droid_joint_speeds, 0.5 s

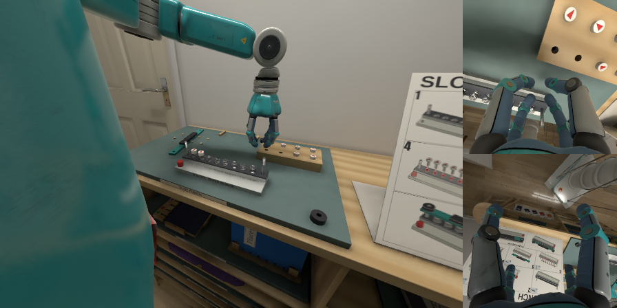R joints 127 61 -104 112 -54 76 155, 383 -168 318, 0 0 -100, 0 100 0, 126, tips 0 -73 123, 72 0 123, 0 72 123, -72 0 123. L joints 67 76 -75 109 -92 75 51, 424 354 95, -1 0 -100, 100 6 -1, 25, tips 0 19 123, 20 0 123, 0 -19 123, -19 0 123. Torso joints 485. Base. Head 55 28. Camera 129 75 266, 51 72 -47, 82 -57 0

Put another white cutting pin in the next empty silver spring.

[0.00, 0.00, 0.00, 0.00, 0.00, 0.00, 0.00, 0.00, 0.000, 0.000, 0.000, 0.000, 0.000, 0.000, 0.000, 0.000, 0.000, 0.000, 0.000, 0.000, 0.16, -0.62, 0.00, -0.78, -0.01, 0.12, 0.19, 0.80, 0.000, 0.000, 0.000, 0.000, 0.000, 0.000, 0.000, 0.000, 0.000, 0.000, 0.000, 0.000, 0.000, 0.000, 0.000, 0.000, 0.00, 0.00]
